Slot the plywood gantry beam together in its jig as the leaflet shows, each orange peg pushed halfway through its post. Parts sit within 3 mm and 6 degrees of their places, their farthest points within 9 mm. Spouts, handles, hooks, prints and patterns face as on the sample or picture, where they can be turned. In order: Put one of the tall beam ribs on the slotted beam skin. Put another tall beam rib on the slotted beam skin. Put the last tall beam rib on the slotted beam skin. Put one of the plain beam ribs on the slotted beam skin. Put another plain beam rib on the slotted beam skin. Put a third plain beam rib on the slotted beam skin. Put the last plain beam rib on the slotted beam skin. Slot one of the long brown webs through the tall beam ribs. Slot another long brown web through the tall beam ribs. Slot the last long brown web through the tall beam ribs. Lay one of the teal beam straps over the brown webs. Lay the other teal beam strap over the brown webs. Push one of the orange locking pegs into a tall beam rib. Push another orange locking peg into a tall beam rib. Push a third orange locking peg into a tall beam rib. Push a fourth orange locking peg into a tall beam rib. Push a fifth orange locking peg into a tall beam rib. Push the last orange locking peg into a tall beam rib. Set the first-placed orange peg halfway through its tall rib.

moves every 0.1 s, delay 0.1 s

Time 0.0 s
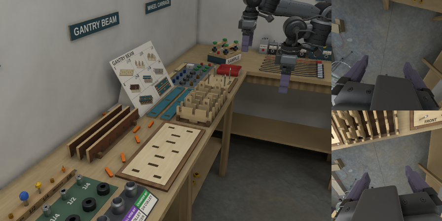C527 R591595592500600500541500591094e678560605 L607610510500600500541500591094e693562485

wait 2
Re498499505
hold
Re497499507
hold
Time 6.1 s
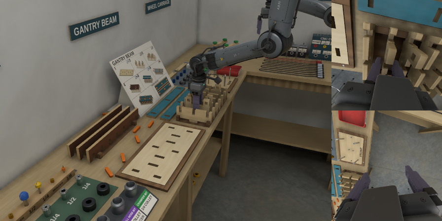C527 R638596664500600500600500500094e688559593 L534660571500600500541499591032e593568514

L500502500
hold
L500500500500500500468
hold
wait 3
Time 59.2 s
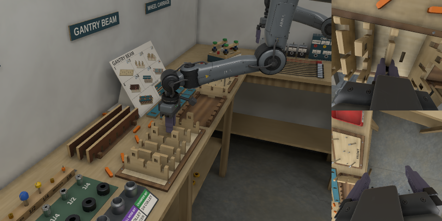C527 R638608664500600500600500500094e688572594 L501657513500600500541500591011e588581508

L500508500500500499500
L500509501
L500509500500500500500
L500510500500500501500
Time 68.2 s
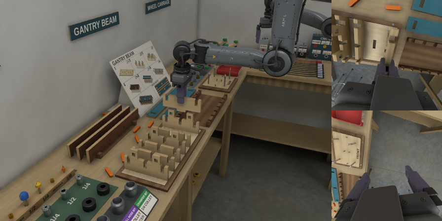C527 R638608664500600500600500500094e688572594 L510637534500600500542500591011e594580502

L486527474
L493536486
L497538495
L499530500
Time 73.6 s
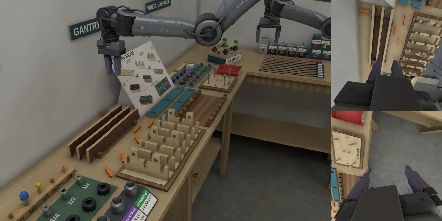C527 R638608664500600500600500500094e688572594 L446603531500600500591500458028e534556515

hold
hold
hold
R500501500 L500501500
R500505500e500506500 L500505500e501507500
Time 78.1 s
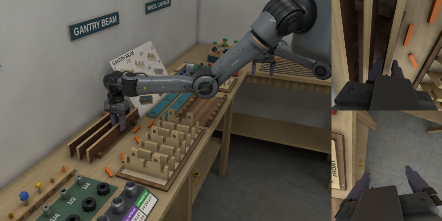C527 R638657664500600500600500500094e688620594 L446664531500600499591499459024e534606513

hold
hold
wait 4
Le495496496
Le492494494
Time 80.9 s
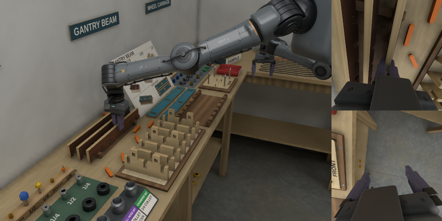C527 R638657664500600500600500500094e688620594 L446664531500600500591500459011e514579506

Le496490504
Le497492504
Le496491505
Le497492504
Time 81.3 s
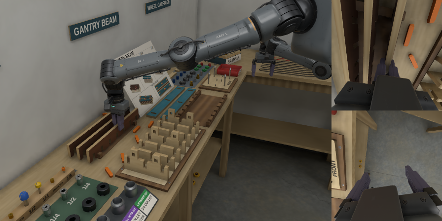C527 R638657664500600500600500500094e688620594 L446664531500600500591500459011e513575507

L500494499e497492500
L500487499e497491495
L502476498e498491481
L505466497500500501500e495486470
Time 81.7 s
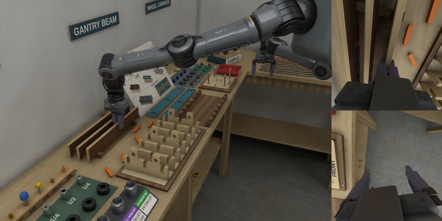C527 R638657664500600500600500500094e688620594 L446660531500600500591500459011e511572504

L510466494e496479462
L520475490500500499500e500478456
L528482487e503474453
L531483485e504461455
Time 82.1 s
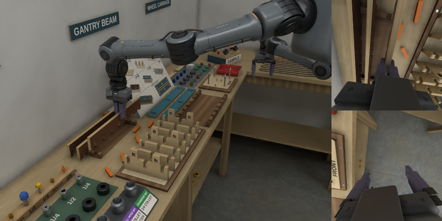C527 R637657664500600500600500500094e688620594 L450648528499600500591501459011e511565490

L535484483500500500500
L542485481
L549486480
L552485478501501499500
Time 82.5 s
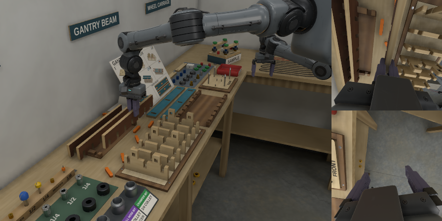C527 R637657664500600500600500500094e688620594 L466642521499600499591501459011e513542473

L552484477
L551484477
L550484477
L550485478
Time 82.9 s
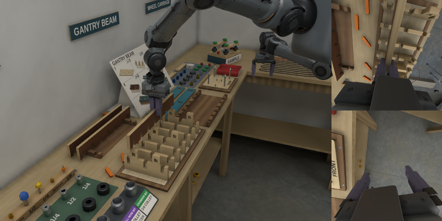C527 R638657664500600500600500500094e688620594 L493635509500600499591500459011e525511464

L546493480
L539505483
L526519489
L512531495
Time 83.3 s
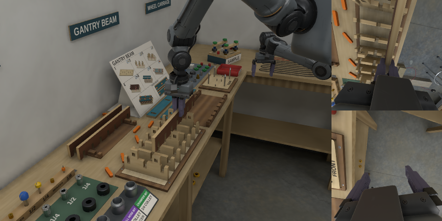C527 R638657664500600500600500500094e688620594 L510633501500600500591500459011e531504461

L504530498
L500520499
L499510500
L499504500
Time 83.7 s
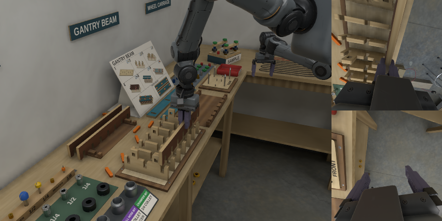C527 R638657664500600500600500500094e688620594 L514645500500600500591500458011e526512462

hold
hold
hold
L499503501
L499508502
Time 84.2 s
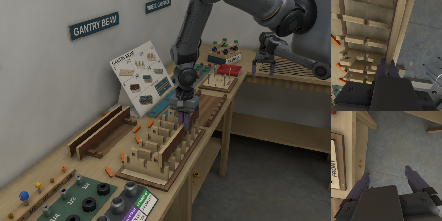C527 R638657664500600500600500500094e688620594 L513646500500600500591500458011e526513462

L499512502
L499513501
L499512500
L500510500500500500500
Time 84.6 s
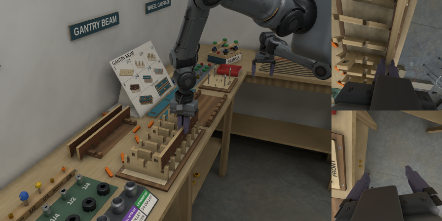C527 R638657664500600500600500500094e688620594 L513651500500600500591500458011e523517463

L500507500
L500504500
hold
L499501499
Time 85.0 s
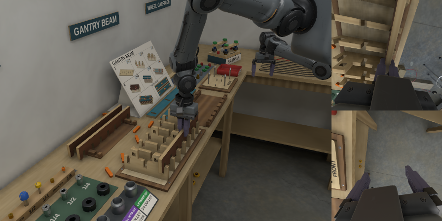C527 R638657664500600500600500500094e688620594 L513654501500600499591500458011e522519464

hold
hold
L499506498
L499510498
L499509499501497499500
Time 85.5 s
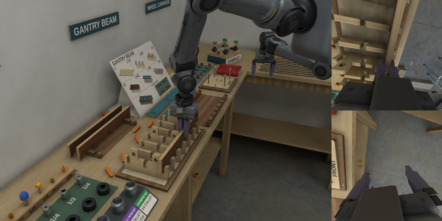C527 R638657664500600500600500500094e688620594 L513654500500600499591500458011e522520464

L499504500500496500500
L500502500499501501500
L501502500499505501500
L501503500499503501500
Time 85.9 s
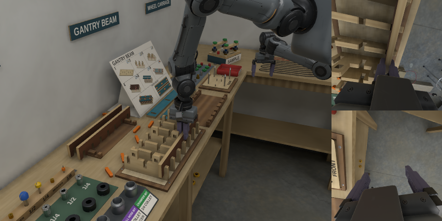C527 R637657664500600500600500500094e688620594 L513657500501600501591500458011e521521464

L500504500499500500500
L500505500498499500500
L500506500
L501507501
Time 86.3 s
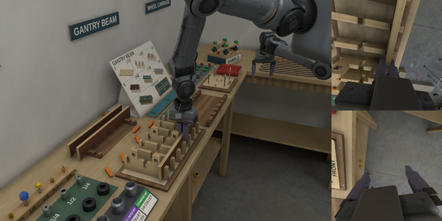C527 R637657664500600500600500500094e688620594 L513657500501600502591499458011e521522464

L501507501
L501508502
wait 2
L501504502
L501501502499500501517
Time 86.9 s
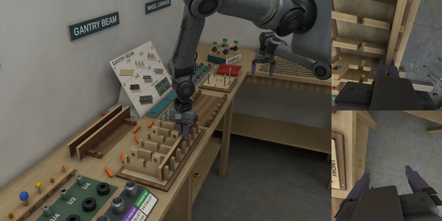C527 R637657664500600500600500500094e688620594 L513658499502600501591499458011e521522464

L501500502
hold
hold
hold
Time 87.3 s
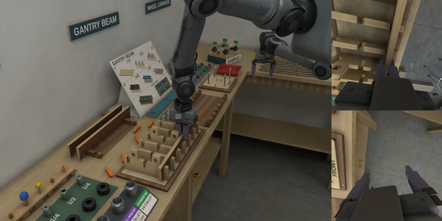C527 R637657664500600500600500500094e688620594 L513658500501600501591499458015e521522464

hold
hold
hold
hold
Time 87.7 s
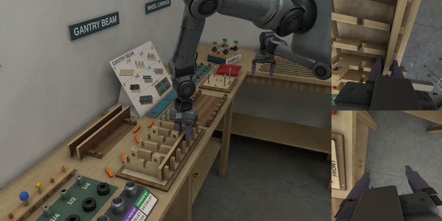C527 R638657664500600500600500500094e688620594 L513658500501600500591500458028e521522464

L500493500
L500483500
L502470505
L506461513
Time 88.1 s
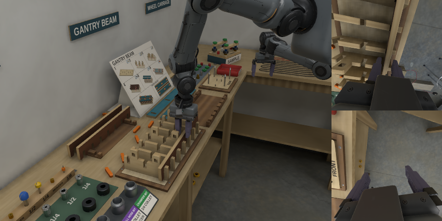C527 R638657664500600500600500500094e688620594 L513653500501600500591500458028e522519464

L513467529
L519480543
L522495547
L519507541500499501500
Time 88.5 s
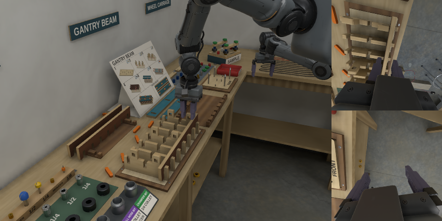C527 R638657664500600500600500500094e688620594 L519640514500600500591500458028e524515463

L512513525
L505514510500500500500
L500509502
L500504500
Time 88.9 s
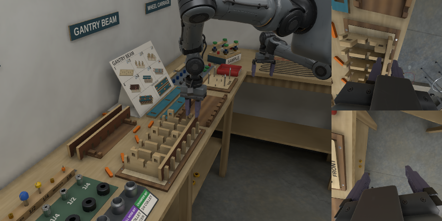C527 R638657664500600500600500500094e688620594 L524646524500600500591500459028e517528467

hold
hold
hold
L500506500
L500513501
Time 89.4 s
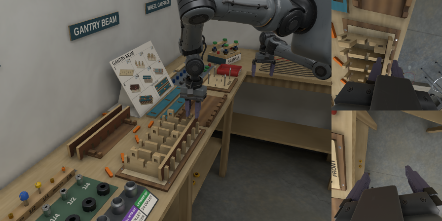C527 R638657664500600500600500500094e688620594 L524646524500600500591500459028e517528467

L500519501
L501521501499500500500
L502515503
L503507506
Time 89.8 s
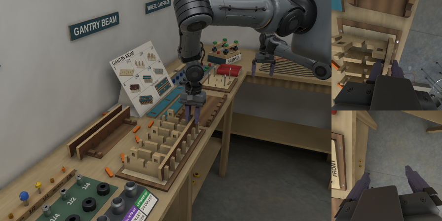C527 R638657664500600500600500500094e688620594 L524654524500600499591500459028e515536470

L502504507
L502503506
L503503505
hold
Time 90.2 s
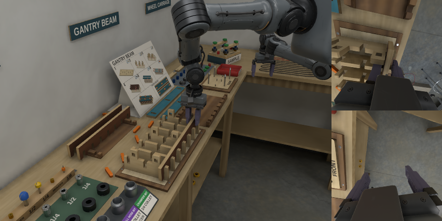C527 R637657664500600500600500500094e688620594 L525656526500600499591500459028e514540470

hold
L501500502501501499472
hold
L501500502500500500500
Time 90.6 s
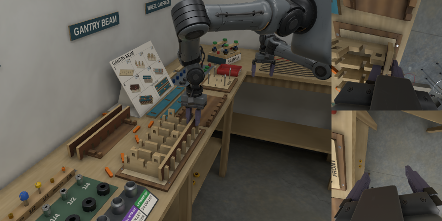C527 R637657664500600500600500500094e688620594 L525656526500600500591500458028e514539470

hold
hold
hold
hold
hold
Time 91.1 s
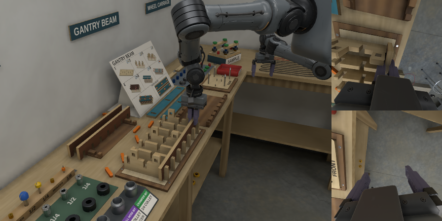C527 R638657664500600500600500500094e688620594 L525656526500600499591500459012e514540471

L500502501
L500504501
L500506500500500500500
L500507500
L499507499498500501500
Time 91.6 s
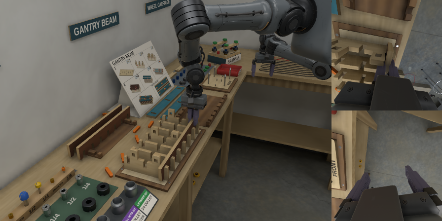C527 R637657664500600500600500500094e688620594 L525657526500600499591500459012e514540471

L499507499497500502500
hold
hold
hold
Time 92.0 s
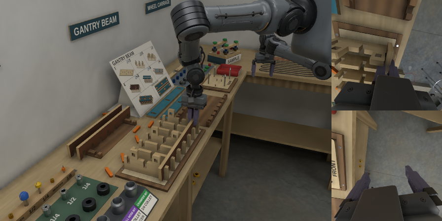C527 R637657664500600500600500500094e688620594 L525657526499600498591500459012e514541471

L499508499499500500500
L499509499500500500500
L499509499501500500500
L499509499502500499500
hold
L499508499500500500500
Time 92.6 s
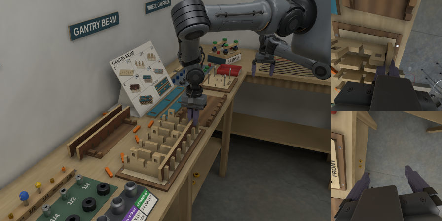C527 R637657664500600500600500500094e688620594 L525657526500600500591500458012e514540471

L499509498497500501500
L499509498495500502500
L499508498495500503500
hold
